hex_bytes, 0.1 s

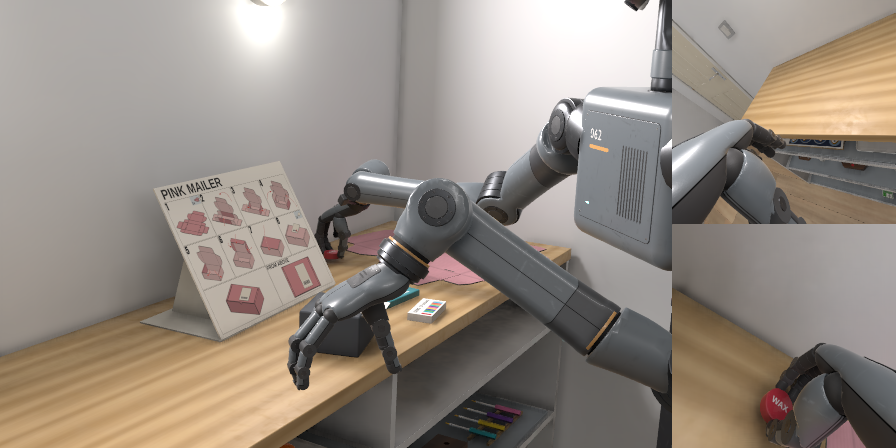R 5 529 2048, 0 100 1, -71 0 71, 31, tips 16 23 123, 26 72 125, 6 69 124, -13 42 57. L 22 400 988, 0 100 0, 98 0 21, 96, tips 17 13 122, 29 -106 123, 6 -107 125, -18 -107 121. Base. Camera 1406, 0 22 98, 100 -2 0

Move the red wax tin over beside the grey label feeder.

8126B379B7FF7FE71FD44800800800800800800800800800800800800800800800800800800000800800800800800800800800800800800800800800800
